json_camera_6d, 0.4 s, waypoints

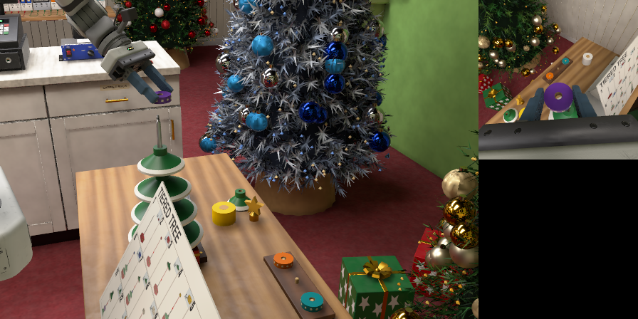R -168 -141 1038, 69 72 -2, -43 38 -82, 44. Camera 1429, 0 -91 -41
{"arm": {"position": [-0.168, -0.141, 1.038], "rotation": [0.582, -0.573, -0.577, -0.432, 0.384, -0.816], "gripper": 0.044}}

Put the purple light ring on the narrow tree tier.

{"arm": {"position": [-0.174, -0.116, 1.031], "rotation": [0.579, -0.572, -0.581, -0.441, 0.379, -0.813], "gripper": 0.035}}
